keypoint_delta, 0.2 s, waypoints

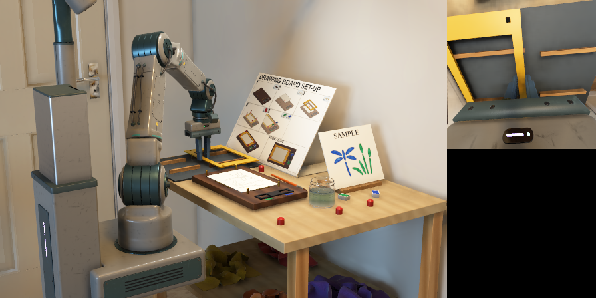R -74 601 2195, 0 100 0, -85 0 -52, 16. Base. Camera 631, 0 25 97, 100 1 0

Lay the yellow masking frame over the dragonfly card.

R500498499487501492514501509 B500500500
